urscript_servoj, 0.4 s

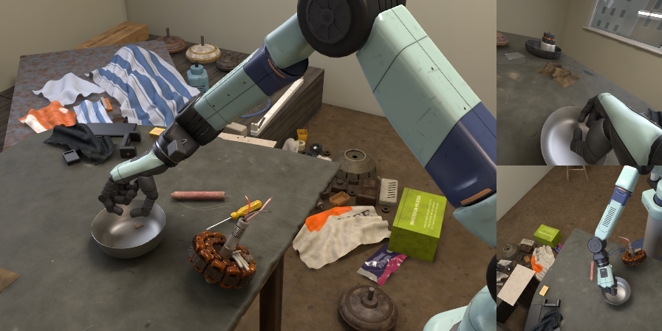R joints 61 54 3 79 71 43 -89, 486 -471 61, 27 26 -93, 93 -32 18, 4, tips 17 33 107, 18 59 108, 7 44 73, -10 40 65, -21 39 59. Camera 456 267 672, -23 -79 -58, -96 28 -1
servoj([1.0591, 0.9366, 0.0445, 1.3778, 1.2358, 0.7554, -1.5458])
rq_move(245)
set_thumb([0.017, 0.033, 0.107])
set_index([0.018, 0.059, 0.108])
set_middle([0.007, 0.044, 0.073])
set_ring([-0.010, 0.040, 0.065])
set_little([-0.021, 0.039, 0.059])

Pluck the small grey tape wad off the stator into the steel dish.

servoj([1.0620, 0.7986, 0.0303, 1.4713, 1.2032, 0.7854, -1.4928])
rq_move(208)
set_thumb([0.017, 0.024, 0.107])
set_index([0.017, 0.069, 0.108])
set_middle([0.007, 0.044, 0.074])
set_ring([-0.010, 0.041, 0.065])
set_little([-0.021, 0.039, 0.060])
